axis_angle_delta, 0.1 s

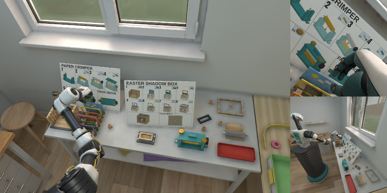R 574 -477 190, 4 -6 -100, 56 -82 8, 13, tips 15 33 124, 24 60 125, 6 60 126, -10 40 67, -22 39 60. Base. Camera -317 -238 1202, 50 -39 -78, -68 -73 -7

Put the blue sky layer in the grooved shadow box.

position: 1.1 -2.7 -3.4; rotation: -0.59 -0.39 -0.71 0.9; gripper: 1.3; thumb: 0.0 0.0 0.0; index: 0.0 0.1 0.0; middle: 0.0 0.0 0.0; ring: 0.0 0.0 0.0; little: 0.1 0.0 0.1
base: 0.0 0.0 0.0
